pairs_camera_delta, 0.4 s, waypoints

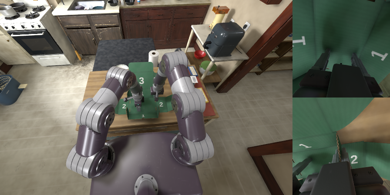R 78 -12 913, -2 41 91, 100 -6 4, 8. L -61 68 901, 0 53 85, 6 85 -53, 70. Base. Head -6 58. Camera 1714, 0 -53 -85

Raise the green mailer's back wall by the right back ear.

R: position x=+2 y=+47 z=+5 rotation rx=-0.2 ry=+0.1 rz=-0.6 grip=-1 | L: position x=-2 y=+6 z=+7 rotation rx=-0.2 ry=-0.6 rz=-0.9 grip=+1 | base forward=+0 left=+0 turn_left=+0.0
